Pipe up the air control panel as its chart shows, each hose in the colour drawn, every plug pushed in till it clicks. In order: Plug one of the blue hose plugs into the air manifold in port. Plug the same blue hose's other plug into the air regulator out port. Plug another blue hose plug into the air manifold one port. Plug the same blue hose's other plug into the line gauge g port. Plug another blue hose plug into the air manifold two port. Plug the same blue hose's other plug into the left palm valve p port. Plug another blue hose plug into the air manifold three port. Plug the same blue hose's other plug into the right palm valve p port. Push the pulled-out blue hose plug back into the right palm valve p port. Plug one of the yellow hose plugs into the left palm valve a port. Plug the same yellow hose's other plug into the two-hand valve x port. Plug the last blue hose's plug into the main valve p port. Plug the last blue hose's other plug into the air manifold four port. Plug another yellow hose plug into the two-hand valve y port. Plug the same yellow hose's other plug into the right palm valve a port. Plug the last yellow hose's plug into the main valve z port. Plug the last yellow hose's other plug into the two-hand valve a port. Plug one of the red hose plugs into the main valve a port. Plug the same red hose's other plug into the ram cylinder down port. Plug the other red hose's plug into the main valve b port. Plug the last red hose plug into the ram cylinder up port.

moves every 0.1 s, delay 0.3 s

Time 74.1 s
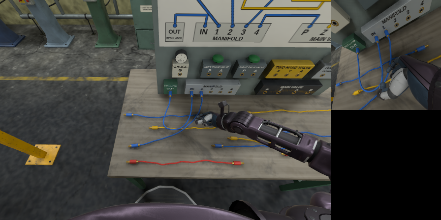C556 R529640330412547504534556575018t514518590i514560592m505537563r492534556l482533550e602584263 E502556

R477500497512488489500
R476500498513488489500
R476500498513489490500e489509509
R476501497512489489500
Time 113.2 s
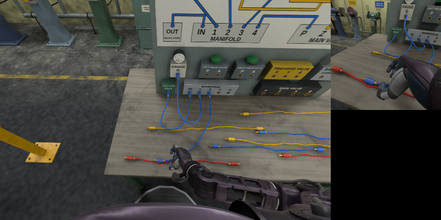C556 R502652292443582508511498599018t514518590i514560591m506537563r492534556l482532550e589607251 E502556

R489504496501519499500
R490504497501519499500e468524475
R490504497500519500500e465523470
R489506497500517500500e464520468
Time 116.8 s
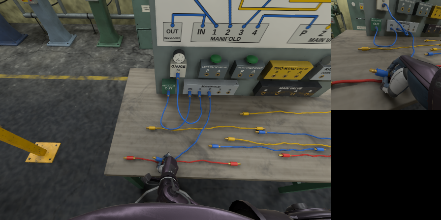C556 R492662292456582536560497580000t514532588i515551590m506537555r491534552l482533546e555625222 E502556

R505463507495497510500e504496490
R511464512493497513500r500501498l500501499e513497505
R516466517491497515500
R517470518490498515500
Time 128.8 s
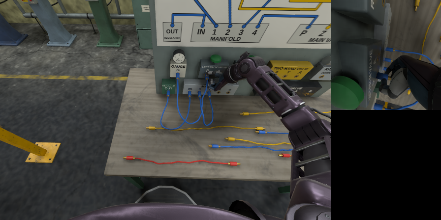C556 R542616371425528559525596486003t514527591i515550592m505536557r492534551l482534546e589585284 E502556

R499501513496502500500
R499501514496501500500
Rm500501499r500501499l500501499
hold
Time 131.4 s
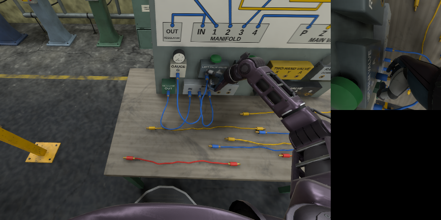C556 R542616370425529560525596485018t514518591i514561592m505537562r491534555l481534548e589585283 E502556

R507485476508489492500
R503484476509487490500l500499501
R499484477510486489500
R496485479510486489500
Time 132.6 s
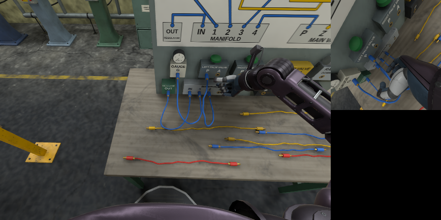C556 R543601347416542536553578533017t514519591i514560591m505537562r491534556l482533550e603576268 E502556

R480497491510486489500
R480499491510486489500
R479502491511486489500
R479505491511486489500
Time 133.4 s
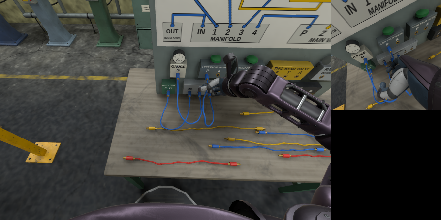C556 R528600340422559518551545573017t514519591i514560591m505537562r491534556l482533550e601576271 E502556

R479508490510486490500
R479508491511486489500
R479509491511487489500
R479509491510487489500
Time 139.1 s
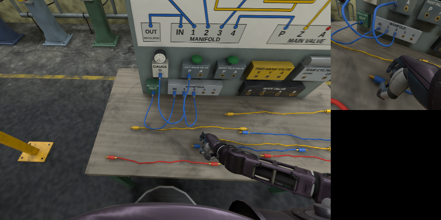C556 R535659309460591508513497599017t514519591i514560591m505537562r491534556l482533550e602592250 E502556

R499501500
Rt500504500i500495500
hold
Rt500504500i500495500
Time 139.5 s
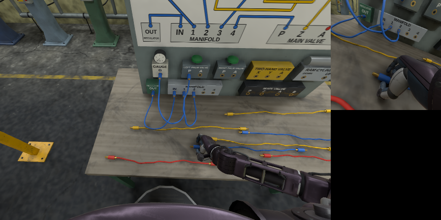C556 R533664309464593507513497599017t514519590i514560591m505537562r491534556l482533550e599595252 E502556

Rt500498500i501495500
Rt499498500i500495500
Ri500495500
Ri500495500
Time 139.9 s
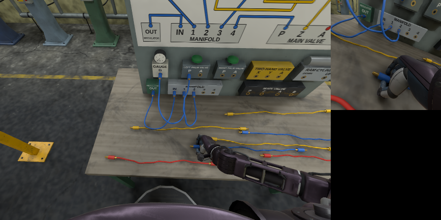C556 R533664309464593507513498599012t515521590i514556592m505537562r491534556l482533550e599595252 E502556

Ri501495500
Ri501495500
Ri501495500
hold
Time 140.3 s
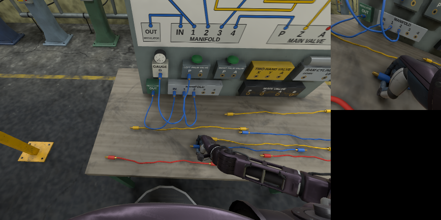C556 R533664309464593507513498599010t514520590i515550592m505537562r491534556l482533550e599595252 E502556

Rt500509498i501492495m500500499r500500499l501500499
Rt502519493i503485487m500500497r500500497l501500498
Rt503525488i505481482
Rt502521490i504482485m500500497l501500498
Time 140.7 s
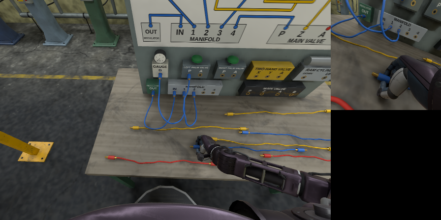C556 R533664309463593507513498599009t514520590i516545592m505537562r491534556l482533550e599595251 E502556

Rt501515493i503485488m500500497r500500498l501500498
Rt501513493r500500498
Rt502515492i504482486m500500497r500500498l500500498
Rt501510494i503484489r500500498l500500498
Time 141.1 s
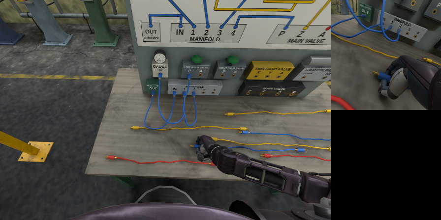C556 R533664309463593507513498599004t515525590i516546591m505537559r491534553l483533548e599595252 E502556

Rt500506497i502488493m500500498r500500498
R499497500m500500498r500500498l500500498
R497483500499499501500r500501498l500501498
R494467501498499503500e511482507
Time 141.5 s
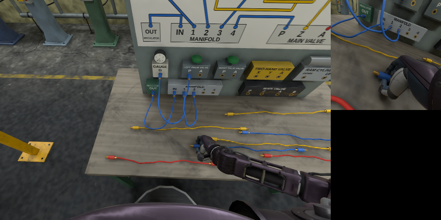C556 R533664309463593507513498599004t515526590i516547592m505537555r492534551l482533546e599595251 E502556

R483459502496498507500t500506496i502488492m500501499r500501499e509482513
R471459502493496510500t501507496i503486491r500501499l500501500
R462461502491495512500t501510494i503484488
R458461503491495513500t501512493i503482487r500501499
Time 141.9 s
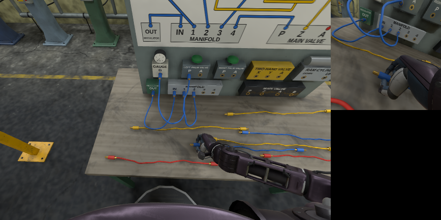C556 R532657309462592506512499599004t515525590i516547592m505537554r492534548l482534543e601592253 E502556

R456462503491495513500t501515492i504481485l500501499
R454461503491495513500t502517490i505479483
R454462502490494513500t502519489i505478481
R455462503490494514500e482498532
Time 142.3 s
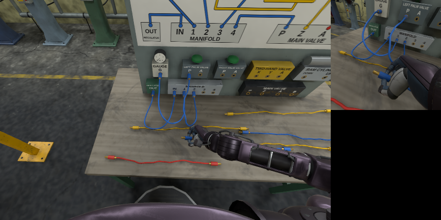C556 R519641309448585494506511599004t515525590i516547592m505538553r492535547l482534543e600589260 E502556

R456462503490495514500e480497532
R455462503490495514500e477498531
R455463502491495513500e475500529
R455462502491495514500e473500528
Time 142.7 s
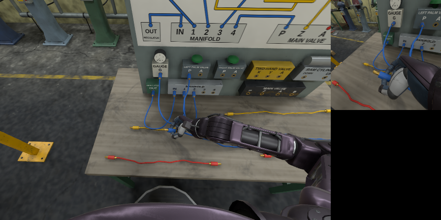C556 R500625310435573479496524597004t515526590i516547592m505538553r492536547l482535542e594590273 E502556

R456461502491495514500e472499527
R457460503490495514500
R457459502490495513500
R458459502491495513500
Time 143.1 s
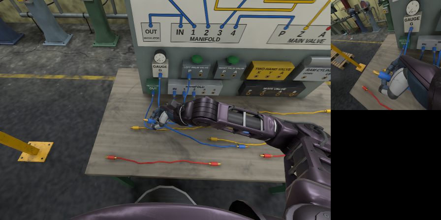C556 R482610311424556466484535592003t515526590i516547592m505538553r492536547l482535542e584590285 E502556

R459458502491495514500
R460457502491496514500
R460456501491496514500
R461456501491496513500
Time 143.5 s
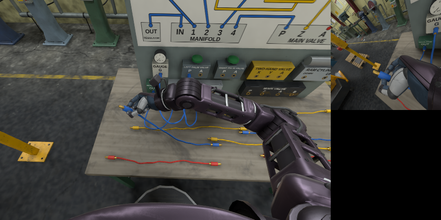C556 R465593311419536454470542585003t515526590i516547592m505538553r492536547l482535542e571588295 E502556

R461455501490495514500
R461455501490495514500
R461456501491495514500
R461455501491496514500
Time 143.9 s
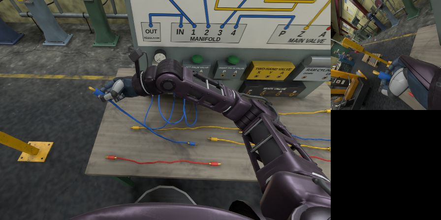C556 R450575312417514445456546577003t515526590i516547592m505538553r492536547l482535542e556587302 E502556

R461456501490496513500e458486507
R463458501491496513500e464480507
R476473500494497508500e478484505
R491489500e492493502
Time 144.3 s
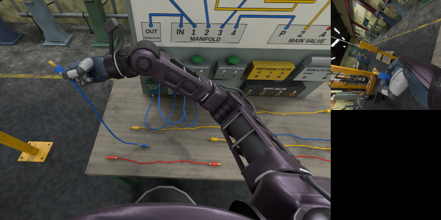C556 R435557313421490439442546567003t515526590i516547592m505538553r492536547l482535542e539584306 E502556

R500498500500501501500t502516490i505479483r499501500e500500500
R501500499t501512493i504482487m500500499r499501499e501500500
Rt500507496i503486491m500501498
Rt500505496i503488492m500501499
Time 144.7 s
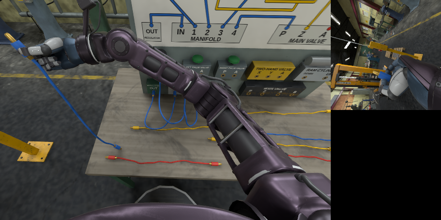C556 R425545313426476437434545561003t515526590i516547592m505538553r492536547l482535542e530578308 E502556

hold
R508500502498501499500i503487492m500499501
R529501508493505498500
R549503513489508497500
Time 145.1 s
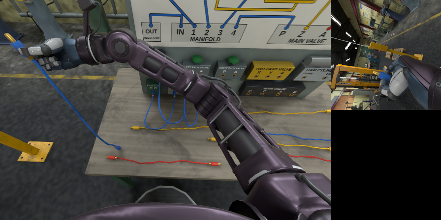C556 R425545313426476438434544561004t515526590i515547592m505539551r491536546l482535542e530578308 E502556

R559504516488510497500t500506497i503486491
R558505515488510497500t500509495i504484489
R556509515487510497500t500512494i504482487
R554513514487509497500t501514492i505480485
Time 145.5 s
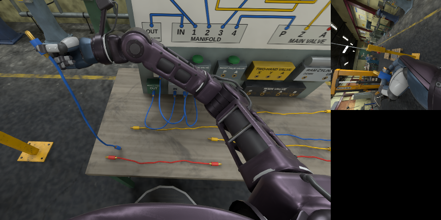C556 R435545316421473445439550561004t515526589i515548592m505538552r491536546l481535542e540579308 E502556

R554517515487510497500t502516491i505479483
R553519514487510497500t503518489i506477480e549504476
R552522513487510497500
R551524513487509497500
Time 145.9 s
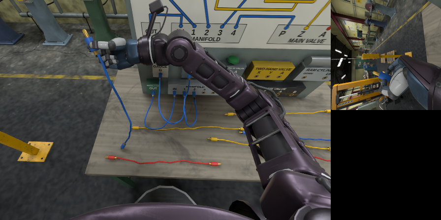C556 R458549323414468462450563559004t514526589i515547592m505538552r491536546l481535542e561582303 E502556

R550527512488509497500
R548529512488510496500
R547531511487510496500
R545533511487510497500
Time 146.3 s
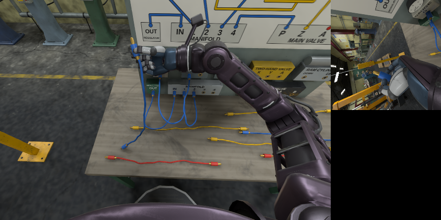C556 R479557330408466480461575553003t514527589i515547592m505538552r491536546l481535542e579584293 E502556

R544536510487510497500t502515491i505479483
R543538510487510497500
R541540509487510497500t501511494i504482487
R537542509488510497500t500506496i503486490m500501499
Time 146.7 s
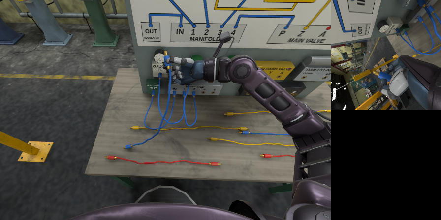C556 R498569335405468499471585543003t514527589i515547592m505538552r491536546l481535542e591585280 E502556

R535544509488510496500t500504497i503487491m500501500
R532545509487510496500t500505497i503486491
R530547509487510496500t501508496i504484489m500500501
R527549509487510497500t501511494i504482487
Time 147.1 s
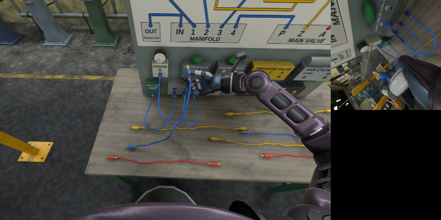C556 R515586340405473518479593531004t514527590i515548592m505538552r491536546l481535542e598585269 E502556

R524551510487510497500t502514492i505480484
R522552510487510496500t502516491i505479482
R520553510487510496500t503518489i506477480
R519552510488510496500e492509505
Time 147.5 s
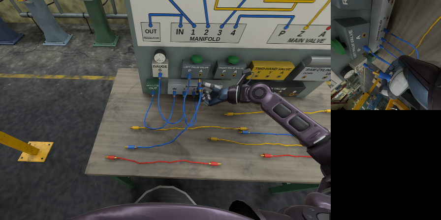C556 R528605344408482534487598516004t514526590i515547592m505538552r491536546l481535542e600587264 E502556

R518549511488510497500t502518490
R517545513489509497500t502517491
R513538517491507497500
R509529522493506497500
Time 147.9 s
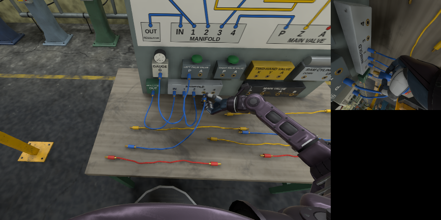C556 R537627349413493549492600500003t514527589i516547592m505538553r491536546l481535542e597591264 E502556

R504520527494505498500
R501511526
R499504516498502499500
hold
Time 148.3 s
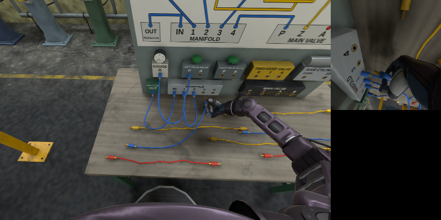C556 R543643356418502557494599488003t514527589i515547592m505538553r491536546l481535542e590596270 E502556

Rt502514493i505479484
Rt501509495i504483488m500500499
Rt501504498i503487492
hold
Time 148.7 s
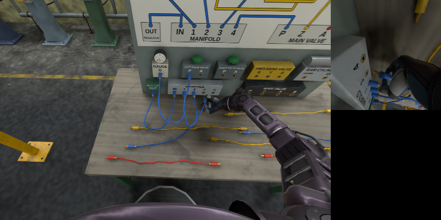C556 R544646363420506560495599484003t514527589i515547592m505538553r491536546l481535542e585597276 E502556

Rt500504497
hold
hold
hold
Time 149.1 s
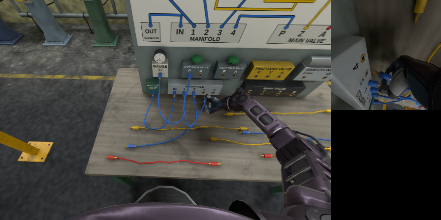C556 R544646363420506560495599484004t514526590i515547592m505538552r491536546l481535542e585597276 E502556

R495498503
R491497507
R492497509
R497499508
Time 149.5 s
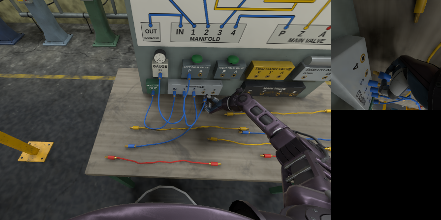C556 R544646363420506560495599484004t514526590i515547592m505538552r491536546l481535542e585597276 E502556

R499500507
R499499507
hold
R499499501
